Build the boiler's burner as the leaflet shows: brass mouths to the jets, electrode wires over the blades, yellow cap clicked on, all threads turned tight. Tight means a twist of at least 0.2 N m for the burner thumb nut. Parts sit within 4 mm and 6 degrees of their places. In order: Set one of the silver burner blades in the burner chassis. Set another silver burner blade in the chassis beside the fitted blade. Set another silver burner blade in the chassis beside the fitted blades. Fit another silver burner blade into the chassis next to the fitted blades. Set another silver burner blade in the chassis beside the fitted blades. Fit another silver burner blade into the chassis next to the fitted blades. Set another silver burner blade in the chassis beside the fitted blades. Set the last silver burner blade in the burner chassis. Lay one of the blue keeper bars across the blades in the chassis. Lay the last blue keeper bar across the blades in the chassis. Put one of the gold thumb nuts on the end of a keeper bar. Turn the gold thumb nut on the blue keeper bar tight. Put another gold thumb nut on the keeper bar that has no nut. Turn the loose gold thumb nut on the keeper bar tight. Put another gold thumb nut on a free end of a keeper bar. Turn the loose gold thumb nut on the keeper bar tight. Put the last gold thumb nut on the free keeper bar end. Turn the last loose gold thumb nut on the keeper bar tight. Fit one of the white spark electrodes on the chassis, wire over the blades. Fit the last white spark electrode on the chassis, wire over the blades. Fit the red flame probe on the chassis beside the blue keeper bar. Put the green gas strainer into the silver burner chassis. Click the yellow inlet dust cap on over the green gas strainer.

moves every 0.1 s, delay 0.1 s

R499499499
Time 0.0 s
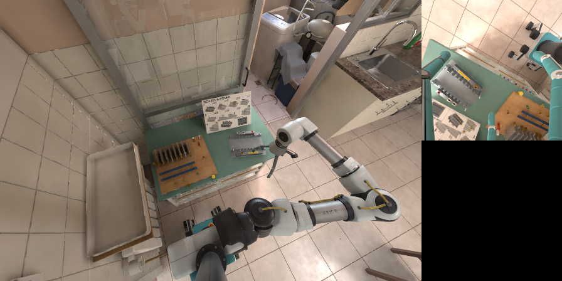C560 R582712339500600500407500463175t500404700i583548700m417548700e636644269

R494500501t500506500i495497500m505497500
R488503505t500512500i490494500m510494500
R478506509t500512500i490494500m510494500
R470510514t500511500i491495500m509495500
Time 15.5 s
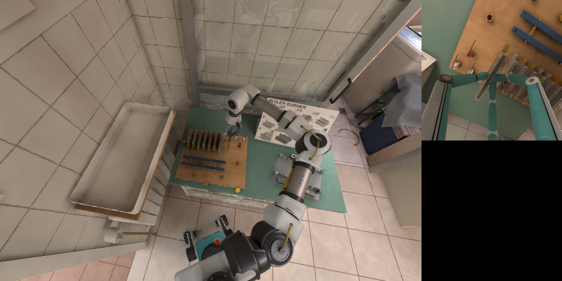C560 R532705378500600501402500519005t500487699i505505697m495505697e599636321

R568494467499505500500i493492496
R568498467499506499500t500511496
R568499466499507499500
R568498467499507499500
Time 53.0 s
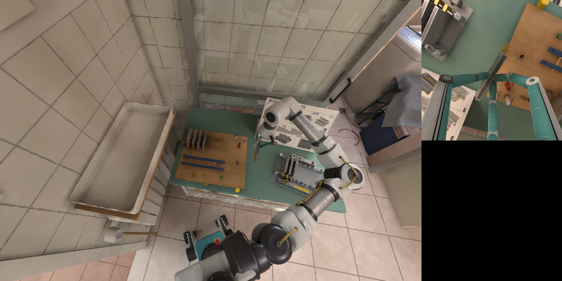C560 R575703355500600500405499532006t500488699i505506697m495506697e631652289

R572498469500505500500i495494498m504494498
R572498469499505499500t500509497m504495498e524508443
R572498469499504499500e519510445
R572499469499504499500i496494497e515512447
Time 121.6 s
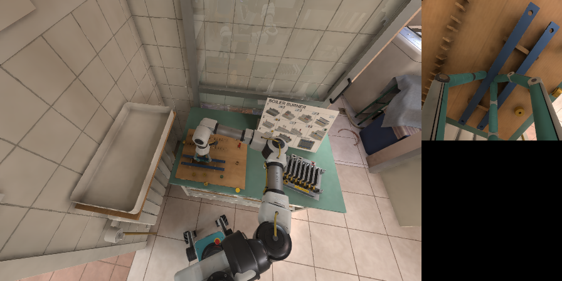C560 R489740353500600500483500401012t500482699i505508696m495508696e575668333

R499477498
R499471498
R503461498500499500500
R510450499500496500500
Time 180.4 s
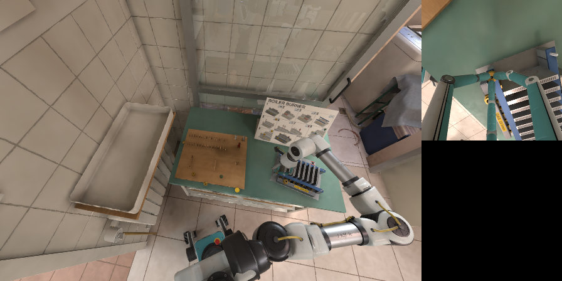C560 R600729329500600500596500528008t500490699i508505700m491505700e643651252

R499505499500527500500m500501500e500504500
R499505499500546500500e500503500
R499505499500559500500e500501499
R500505499500567500500t500499501e500500499
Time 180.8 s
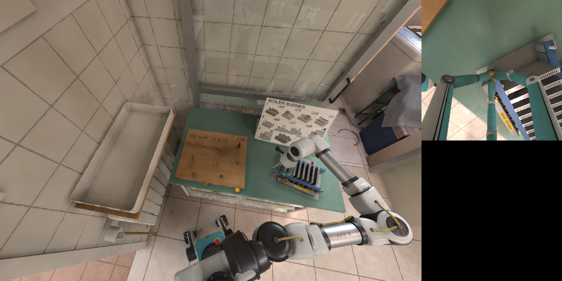C560 R600729330500600500600500497007t500490699i509506699m491505699e644652252

R500505499500570500500m500500501
R500505499500571500500
R500505499500571500500t500498501i501499501e500500500
R500506499500571500500m499500501e500502500
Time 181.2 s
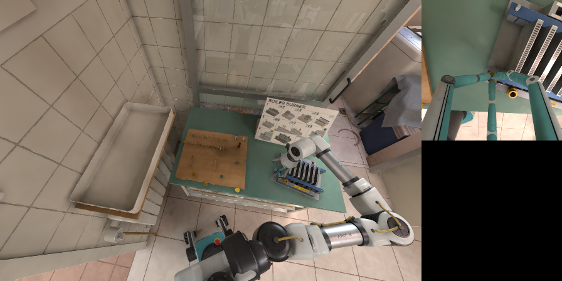C560 R600729330500600500574500433007t500491699i509505699m492506699e644651252

R500506499500570500500e500503500
R500506499499570500500e500501501
R499506499499571500500t500498501e500500501
R500506499499571500500i500500502m498500502e500500501
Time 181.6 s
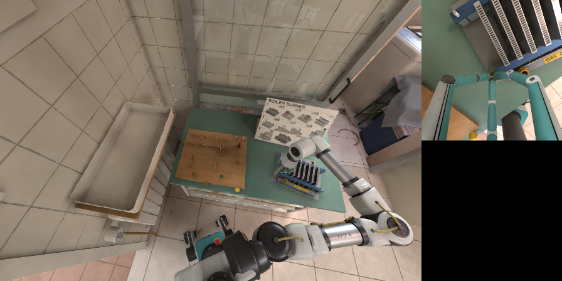C560 R600729330500600501502501400007t500490699i510505699m492506699e644652252

R500506498500571500500m497499502
R500506498500571500500t500497502i499503502m496499502
R500506499500571500500i498505502m495498502e500500500
R500507499499571500500i499507501e500502501
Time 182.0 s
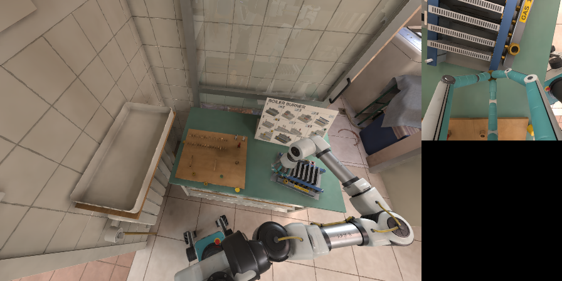C560 R600729330500600501428500431007t500490699i510500699m494507699e644651252

R500507499499571500500t500497501i498508501m494497501e500502502
R500507498499571500500i499509501m493497501e500500501
R500507498499569500500i500508501
R500507498500562500500
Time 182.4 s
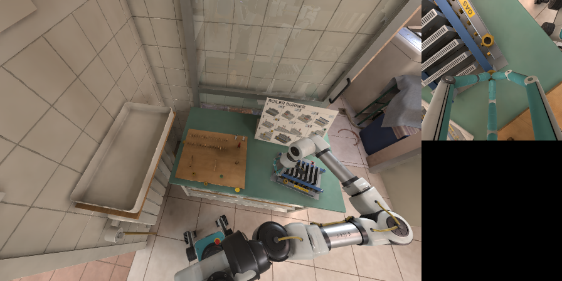C560 R600729330500600501400500507006t500490699i508503699m493506699e644652253

R499507497500551500500m494499502e500501499
R499507497500533500500i501506502
Ri502506502m494499502
R499507498499506501500m494499502
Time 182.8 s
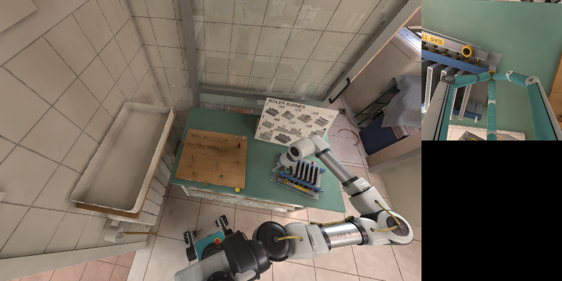C560 R600729330501600501423500563006t500490699i507505699m491505699e644652253

Rt500496502i503505502
hold
R499507498499502500500i504504502
R499507498499509500500
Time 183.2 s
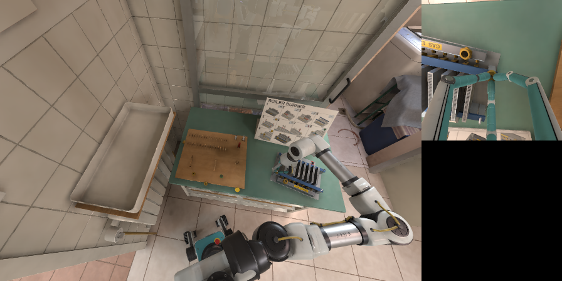C560 R600729330500600500426500567007t500490699i507506699m491504699e644652253

R499507498500516500500i505503502m495500502
R499505498500516500500
R499503497
Rt500496501
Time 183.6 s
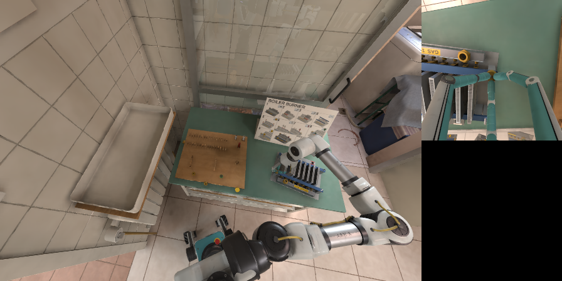C560 R600729330500600501435500576008t500490700i508506699m490505700e644652253

Ri504503502
Ri504502502
Rm497501501
Rm498502501
R500503498t500496500i507503501m496504501
R500501498t500489500i513506501m491507501
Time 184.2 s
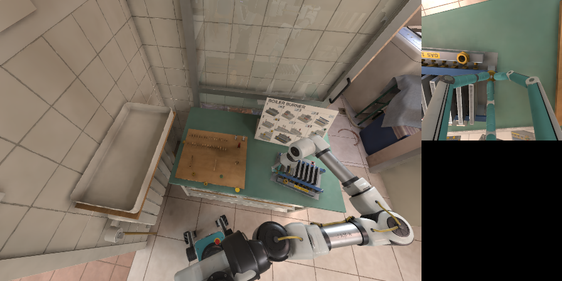C560 R600729330500600501437500578010t500488700i508507700m489504700e644651252

R500498499499498500500t500486500i519509501m486510501
R499497499500487500500t500493500i516507501m484511501
R499496499500472500500i502500499m495504499
R499497498500454500500t500502500i495497499m503499499e500502500
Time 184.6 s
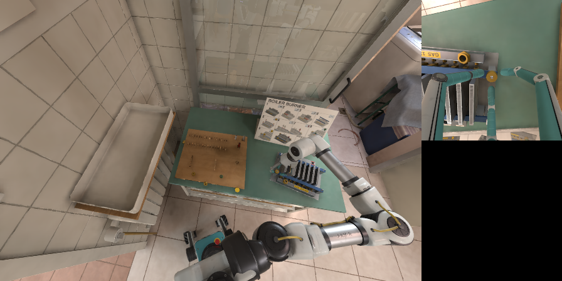C560 R600729329500600500434500575042t500475700i525515701m476513701e644651252

R499498498500442500500m505497499
R499499499500434500500m504498500
R499499499500431500500e500502500
R499499499500430500500
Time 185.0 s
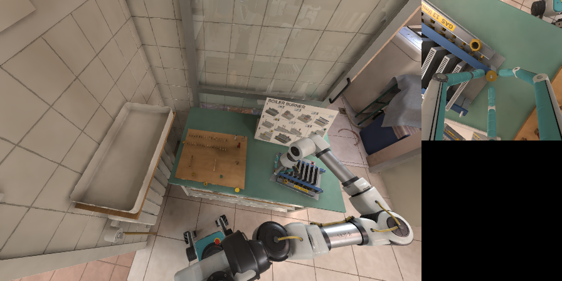C560 R600728329500600500403500523035t500477700i521512700m479512699e643651252

R499499499500430500500
R500499499500430500500e500501500
R500499499500430500500
R499499499500430500500
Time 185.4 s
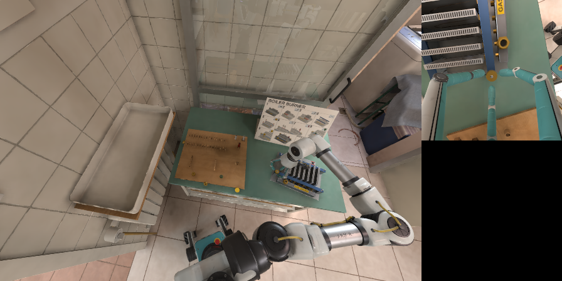C560 R600728329500600500418500443034t500477700i520512700m480512700e644651251

R499499499500432500500e500501500
R499498498500440500500
R499499498500451500500
R500503498500469500500
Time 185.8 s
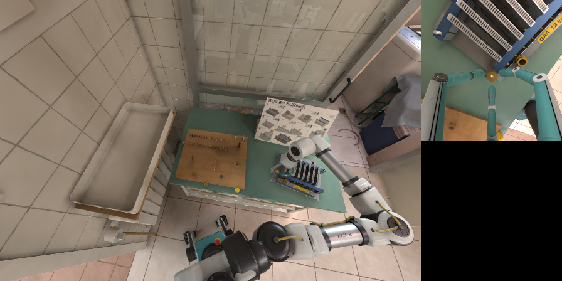C560 R600728329500600500483500401034t500477700i520512700m480512700e644651251

R500507498
R500508499500495500500
R500505499
R500502499
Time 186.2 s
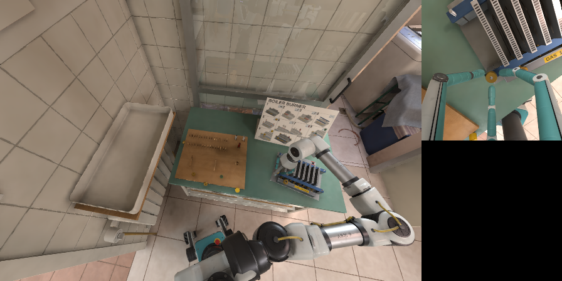C560 R600730328500600499511499401034t500477700i520512700m480512700e644651251

hold
hold
hold
R499499499t500504500i497498500m503498500
Rt500506500i495497500m504497500
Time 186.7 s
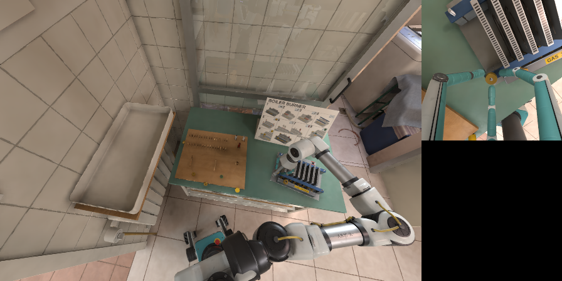C560 R600731329500600500511500401034t500477700i520512700m480512700e644651251

Rt500506500i495497500m504497500
Rt500504500i495497500m504498500
Rt500507497i493496497m507496497
Rt500511496i488493495m513493495
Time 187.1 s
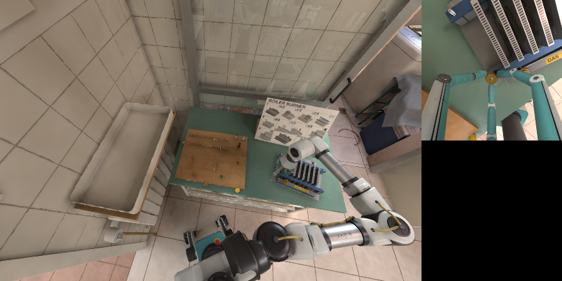C560 R600731329500600500511500401022t500482700i515508700m485509700e644651251

R499499499t500509497i490495496m510494496
Rt500510497i489494496m512493496
R498498499501501500500t500513495i486492494m515491494
R498499499501505500500i485492494m515490494
R499500499500511500500e500503501
R499500499500514500500t500514496i482490493m516488493
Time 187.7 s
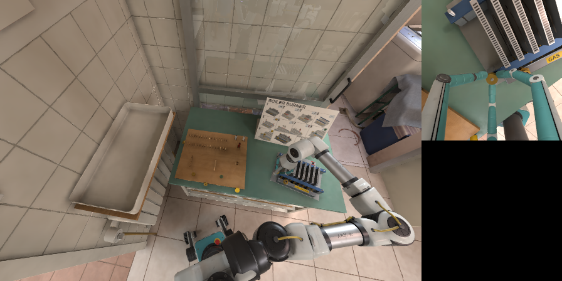C560 R600731329500600500508500400019t500484698i514508699m487509699e643651251

R499501499500516500500t500515495i479490492m518487492
R499501499500516500500t500518493i475488489m521484490
R499501499500516500500t500521493i472488488m523481489
R499500499500516500500t500522492i470489487m524479488
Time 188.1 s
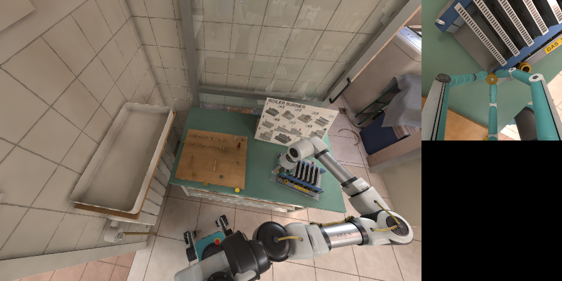C560 R600732329500600500489500401019t500485698i515505698m488511698e643652252

R499500498500515500500t500523491i468489486m524476486
R499500498500511500500t500522492i468490487
Ri468492487m523474487
Rt500523491i466493486m522473486
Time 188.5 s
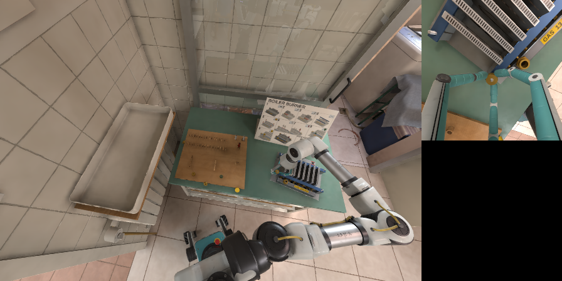C560 R600732329500600500474500403018t500485698i515503698m489512698e643651252

hold
Ri466495486m522471486
R498500499500501500500t500524491i465495486m522470485
R498500499500505500500
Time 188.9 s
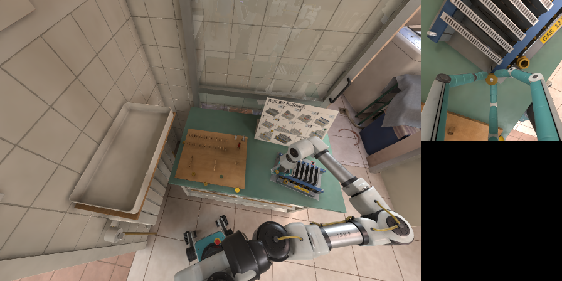C560 R600732329500600500473500404018t500485698i515504698m489511698e643651252

R498500499500510500500i464495486m523469485
R498500499500514500500e501503498
R498500499500514500500i464496486m522468485
R498500499500510500500
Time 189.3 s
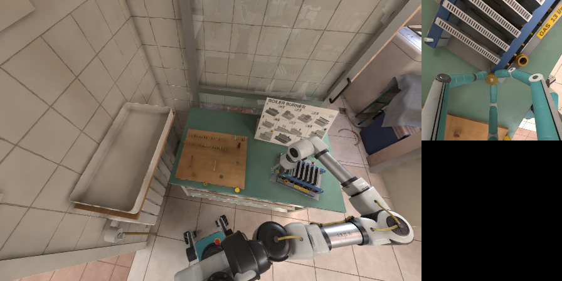C560 R600732329500600500463500407018t500484698i512509698m489511698e643651252

Rt501525491i469487486m522468485
Ri469484485m528486487
Rt501518494i477483489m519507495
Rt501514496i482485492m515510498
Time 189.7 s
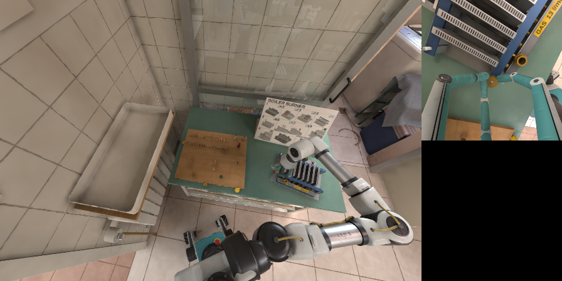C560 R600732329501600500457500410016t500488697i508513697m493486692e643652251

R494498498t500509497i488488494m510512500
R494494497t500508497i490489496m507513501
R494489497t500506498i491492497m505514502
R495485497t500505498i492493497m503515502
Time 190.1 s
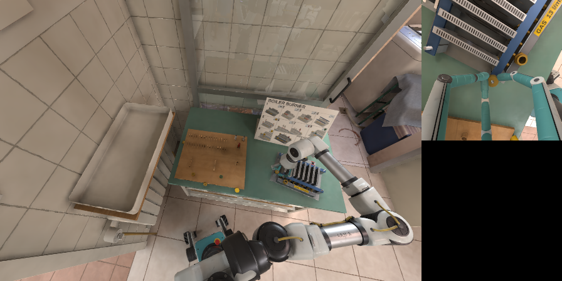C560 R600731329501600500456500410016t500487698i511512698m492488693e642652251

R496483497i492493496m503514502
R496486497t500503499i492493496
R498492499501500500500t500493503i506499502m493508504
hold
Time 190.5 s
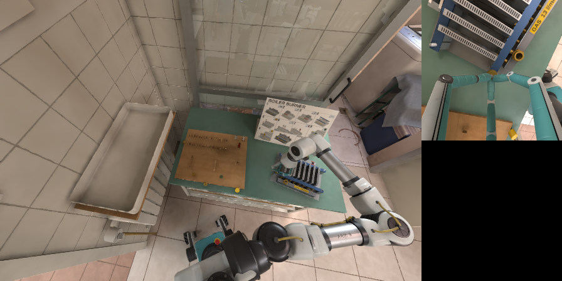C560 R599727329500600500457500410003t500491696i505506696m494502695e643651251

Ri507502503
Rt500499501
hold
hold
